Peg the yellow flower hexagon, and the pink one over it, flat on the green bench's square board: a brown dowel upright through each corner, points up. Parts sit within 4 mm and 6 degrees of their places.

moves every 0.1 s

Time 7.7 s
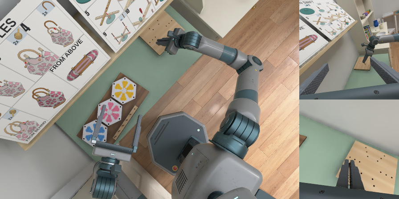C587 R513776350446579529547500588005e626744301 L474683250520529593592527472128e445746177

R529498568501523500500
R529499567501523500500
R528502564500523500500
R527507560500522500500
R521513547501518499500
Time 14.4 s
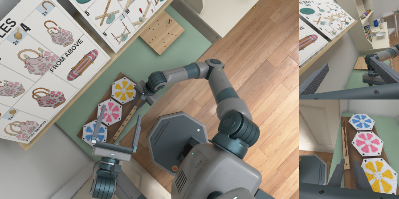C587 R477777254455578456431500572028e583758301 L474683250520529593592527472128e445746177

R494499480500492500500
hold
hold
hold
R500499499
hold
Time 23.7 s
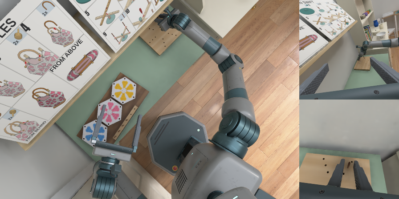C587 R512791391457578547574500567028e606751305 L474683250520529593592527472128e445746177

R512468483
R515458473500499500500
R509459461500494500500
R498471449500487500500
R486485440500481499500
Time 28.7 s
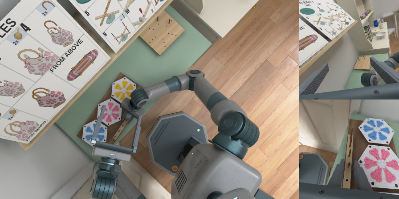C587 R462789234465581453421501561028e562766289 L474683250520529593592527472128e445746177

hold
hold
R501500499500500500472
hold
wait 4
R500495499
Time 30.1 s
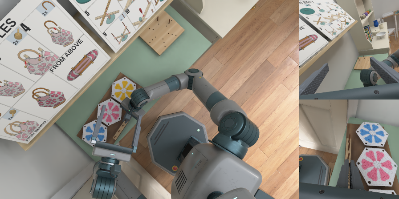C587 R462780234462581455424500565005e559764291 L474683250520529593592527472128e445746177

R519482540500520500500
R525490552500522500500e545497516
R529495559500523500500e553495515
R531498562500523500500e557493514
R531499562501523500500
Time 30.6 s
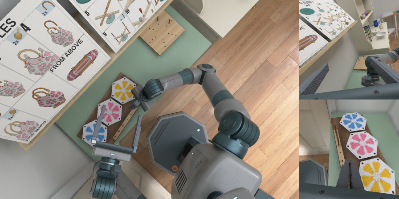C587 R471776253451581467445501584005e578762297 L474683250520529593592527472128e445746177

R531500563501524500500
R531499562501524500500
R532499563501524500500
R532499563501523500500
R532499563501523500500
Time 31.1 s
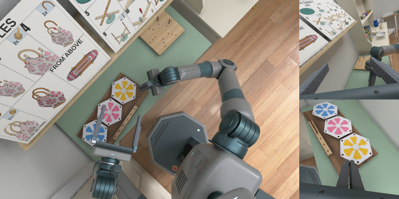C587 R485776279443581486477501597005e602756301 L474683250520529593592527472128e445746177

R533499563500524500500e544486499
R533499563500524500500
R533500563501524500500
R533499563501524499500
R534499563501524499500
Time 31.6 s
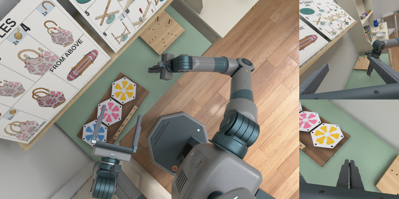C587 R501776309442581507514501599005e620750299 L474683250520529593592527472128e445746177

R534499563501524500500
R535499563501524500500
R535499563501524500500
R535499563501524499500
R535499563501524499500
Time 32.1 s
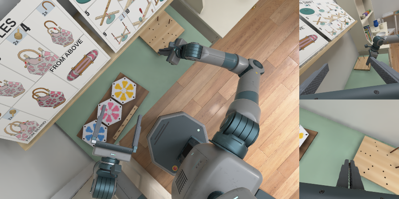C587 R516776336448581527547501588005e629747297 L474683250520529593592527472128e445746177

R535499563501524499500
R536499562501524500500
R535502559501523500500
R532508553501521500500
R525514541501517499500
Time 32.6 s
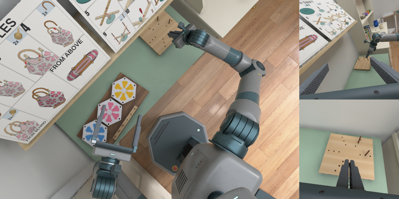C587 R531777362460581542573501568005e630747296 L474683250520529593592527472128e445746177

R515520525
R507519511
R502513503
hold
hold
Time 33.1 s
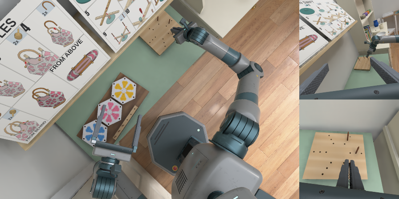C587 R535784368464581546579500561005e629749294 L474683250520529593592527472128e445746177

R500499498
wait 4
R500498498
hold
hold
hold
R500499499
R500500499
R500502499
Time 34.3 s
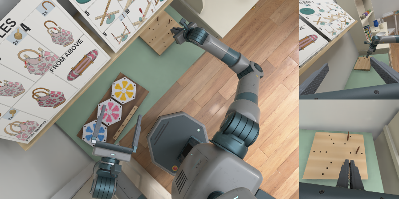C587 R535784368464581546579500561005e629749294 L474683250520529593592527472128e445746177

R500503499
R500503499
R500502498
R500502498
R500502498
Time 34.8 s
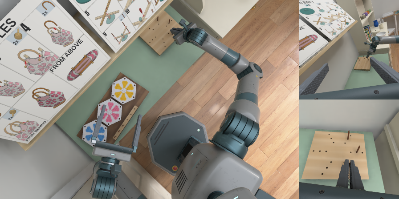C587 R534785368464581546579500561005e629750293 L474683250520529593592527472128e445746177

R500502499
R500504499
R500507499
R500509499
R500499500500500500500
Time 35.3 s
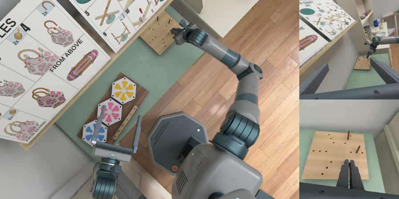C587 R534785368464581547579499561005e629750293 L474683250520529594592527472128e445746177

hold
hold
R500499499
hold
hold
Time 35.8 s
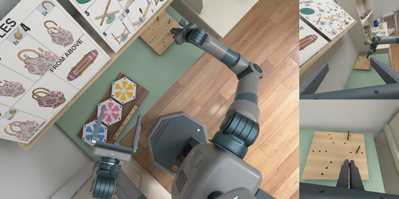C587 R534785368464581547579500561005e629750293 L474683250520529593592527472128e445746177

hold
R500499498499500500500
R500498498
hold
R500499498
R500500498
R500502498
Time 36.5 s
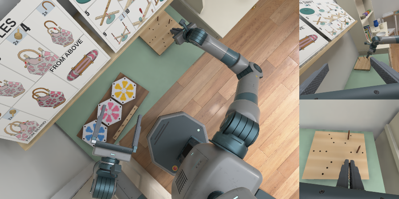C587 R534786368464581546579500561005e629750293 L474683250520529593592527472128e445746177

R500503499
R500505499
R500506499
R500506498
R501506498
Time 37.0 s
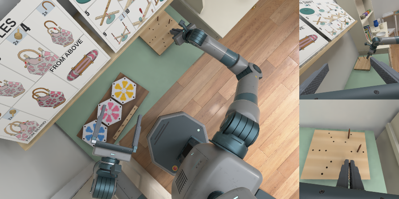C587 R534788368464581546579500561005e629751293 L474683250520529593592527472128e445746177

R501506498
R501506499
R500506499
R500504499
hold
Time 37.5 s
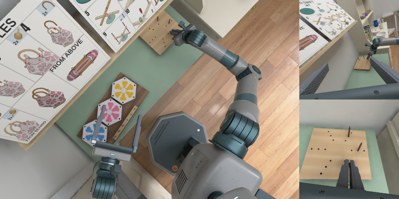C587 R534790368464581546579500561005e628752291 L474683250520529593592527472128e445746177

hold
hold
R500499499
hold
hold
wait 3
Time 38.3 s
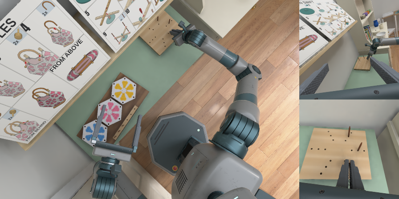C587 R534790368464581546579500561005e628752292 L474683250520529593592527472128e445746177

hold
hold
R500498499500500500524
hold
hold
hold
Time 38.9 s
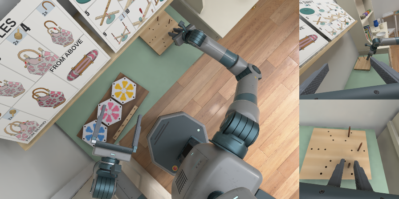C587 R534790368464581546579500561029e628752292 L474683250520529593592527472128e445746177

R501497498
R504489494
R508479488
R511465479
R510457471500498500500
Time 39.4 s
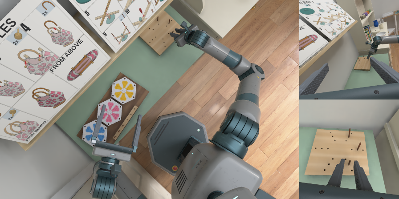C587 R537783364464581546579500561029e631750291 L474683250520529593592527472128e445746177

R499463461500491501500
R485477453500484501500
R473490447500479501500
R467496444500476500500
R465499442500476500500
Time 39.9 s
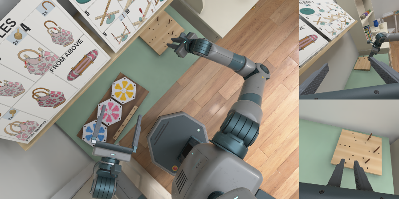C587 R528775344453581536561500579029e636747291 L474683250520529593592527472128e445746177

R465499441499475501500
R465500440499475501500
R465500440499475501500
R465500441500475501500
R465500441500475501500
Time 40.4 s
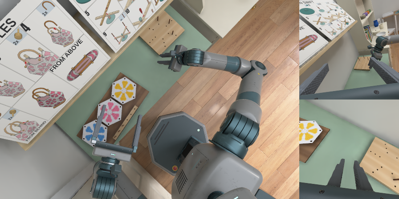C587 R514776322444580519534501594029e632746295 L474683250520529593592527472128e445746177

R466500441499475501500
R466500440499476501500
R467500440499476501500
R467500440499475501500
R467499440499475501500
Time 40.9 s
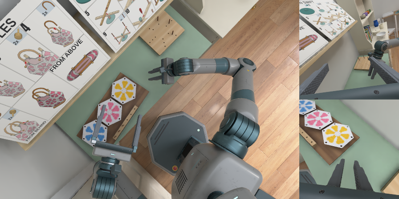C587 R498776296440580496495501600029e620750300 L474683250520529593592527472128e445746177

R467499440499475501500
R467499440500475501500
R468500441500475501500
R468500441500475501500
R469500441499476501500
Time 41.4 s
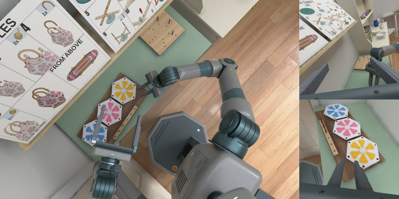C587 R485777274444579477464501593029e600756302 L474683250520529593592527472128e445746177

R469499441499476501500
R469499441499476501500
R470499441500475501500
R470500442500476501500e438510486
R472500445500477501500e440507484
